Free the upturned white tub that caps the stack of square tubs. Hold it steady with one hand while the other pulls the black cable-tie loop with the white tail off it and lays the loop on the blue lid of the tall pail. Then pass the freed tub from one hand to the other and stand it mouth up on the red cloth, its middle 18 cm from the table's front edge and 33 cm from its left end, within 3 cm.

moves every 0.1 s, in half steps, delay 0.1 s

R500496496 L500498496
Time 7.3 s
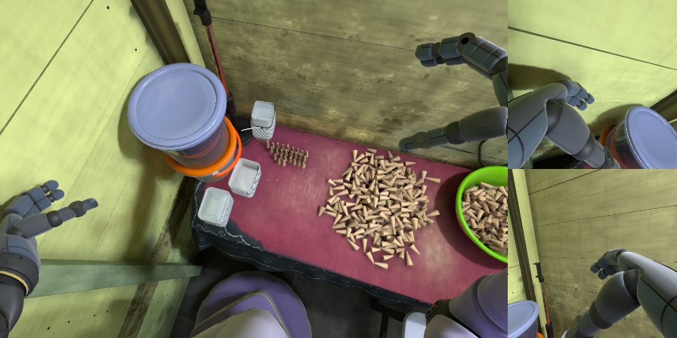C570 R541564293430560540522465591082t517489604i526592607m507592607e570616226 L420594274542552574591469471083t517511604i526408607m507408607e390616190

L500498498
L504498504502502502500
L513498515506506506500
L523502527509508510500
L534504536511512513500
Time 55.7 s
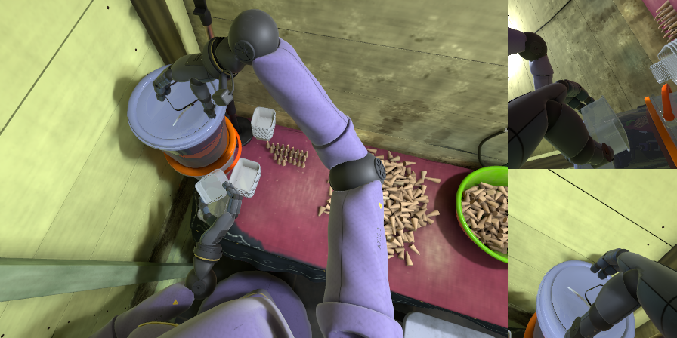C570 R460605322471595486410478537082t517489604i526592607m507592607e538614287 L464653290460495592414537465062t517497605i526419606m507419606e400655198

R514510415485494529500 L466518468531484488500
R513514407486494531500 L464526462533486488500
R513518407486494531500 L468526460533488488500
R508526417486494531500 L468518462532492490500
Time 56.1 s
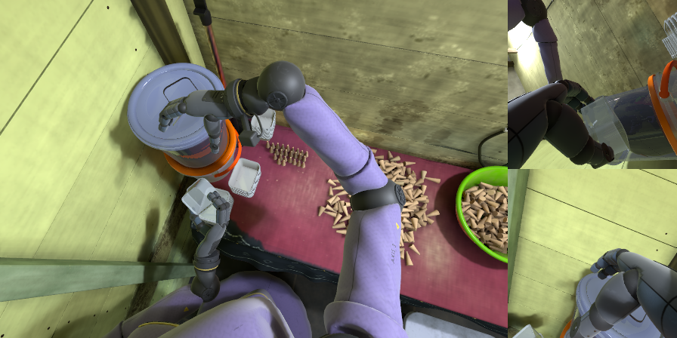C570 R462608304452584475415462536082t517489604i526592607m507592607e550625279 L456657284449478583422552466062t517497605i526419606m507419606e401658194

R502536430486492531500 L472508465531496488500
R497548446485492529500 L474494471531502488500
R494558462485494527500 L477480477531508488500
R491566472487496525500 L477470481531512488500
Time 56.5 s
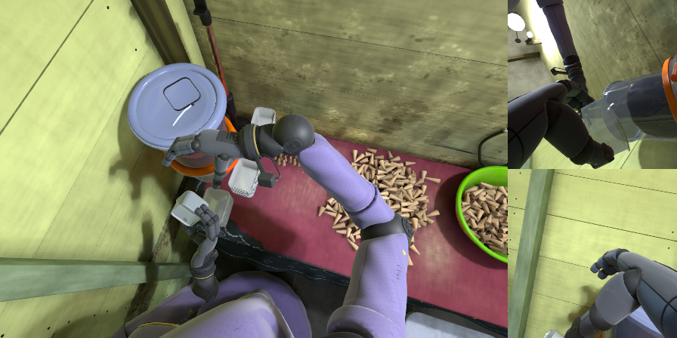C570 R462617290436568464423448537082t517489604i526592607m507592607e557639265 L450657277446464576427566479062t517497605i526419606m507419606e402659193

R489570481489496523500 L481464485532514490500
R487562487491496520500 L485462487528512491500
R489550489491496517500 L487468489522510493500
R491536490495496510500 L490476493516508495500
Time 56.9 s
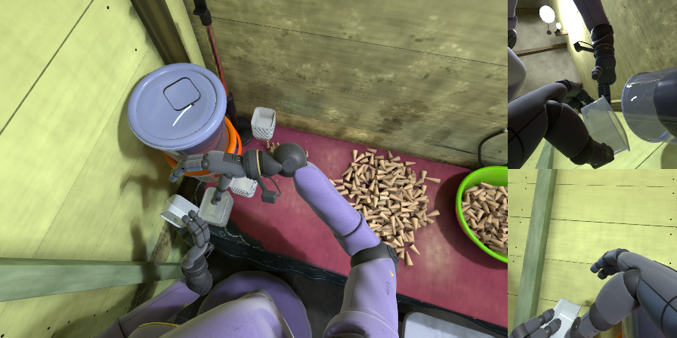C570 R460630287427553457432438539082t517489604i526592607m507592607e554652251 L446650274450452572432573501062t517497605i526419606m507419606e400657196

R494522492496498506500 L494486494510506495500
R498510494498498504500 L496492494
R500502496 L498494496502500500500
hold
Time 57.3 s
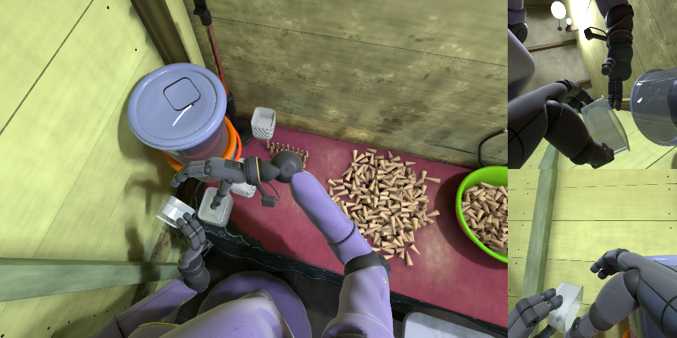C570 R459635286425548455434436540082t517489604i526592607m507592607e551657247 L445647273451449571434575508062t517497605i526419606m507419606e399656197

hold
R494500494
R489502489
R481506483
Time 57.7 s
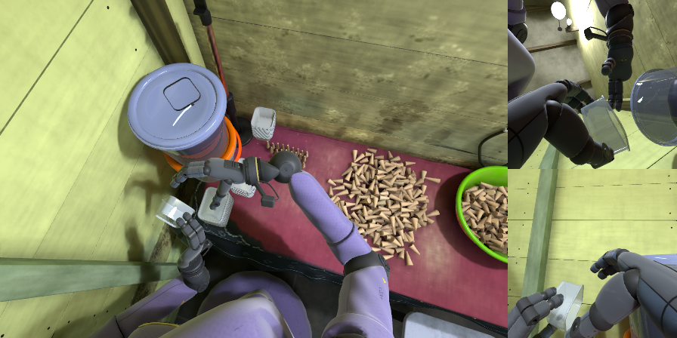C570 R458635285425548455434436540082t517489604i526592607m507592607e551657247 L445647273451449570434574508062t517497605i526419606m507419606e399655197

R475510477500502498500
R471512476
R471512476
R473512481
